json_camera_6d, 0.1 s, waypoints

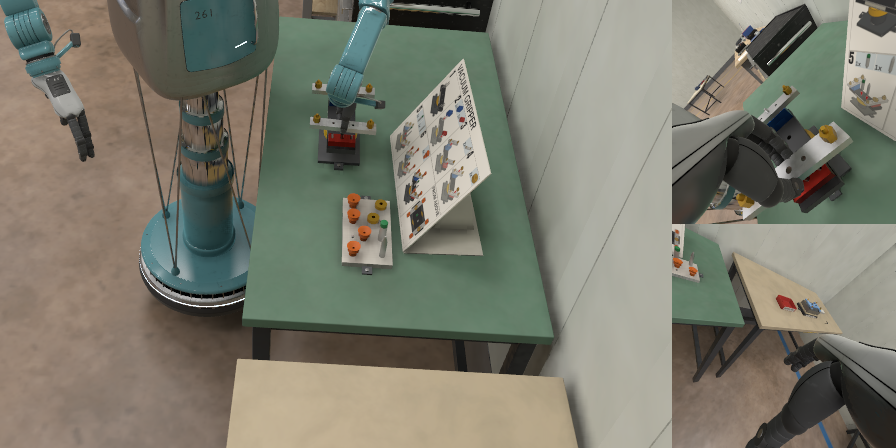R -524 -176 1554, -8 69 72, 58 62 -53, 96, tips 15 -12 123, 21 106 124, 4 106 125. L 20 -248 1896, -8 68 73, 0 73 -69, 25, tips 15 -26 124, 21 -66 126, 4 -67 125. Base. Camera 2198, 8 -69 -72
{"right": {"position": [-0.524, -0.176, 1.554], "rotation": [0.810, -0.379, 0.448, 0.581, 0.621, -0.526], "gripper": 0.096, "thumb": [0.015, -0.012, 0.123], "index": [0.021, 0.106, 0.124], "middle": [0.004, 0.106, 0.125]}, "left": {"position": [0.020, -0.248, 1.896], "rotation": [0.997, 0.055, 0.053, -0.003, 0.728, -0.685], "gripper": 0.025, "thumb": [0.015, -0.026, 0.124], "index": [0.021, -0.066, 0.126], "middle": [0.004, -0.067, 0.125]}, "base": [0.000, 0.000, 0.000]}

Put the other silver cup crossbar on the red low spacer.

{"right": {"position": [-0.524, -0.176, 1.554], "rotation": [0.810, -0.379, 0.448, 0.581, 0.621, -0.526], "gripper": 0.096, "thumb": [0.015, -0.012, 0.123], "index": [0.021, 0.106, 0.124], "middle": [0.004, 0.106, 0.125]}, "left": {"position": [0.020, -0.246, 1.898], "rotation": [0.998, 0.037, 0.055, 0.011, 0.725, -0.689], "gripper": 0.010, "thumb": [0.016, -0.040, 0.120], "index": [0.021, -0.057, 0.123], "middle": [0.004, -0.063, 0.124]}, "base": [0.000, 0.000, 0.000]}
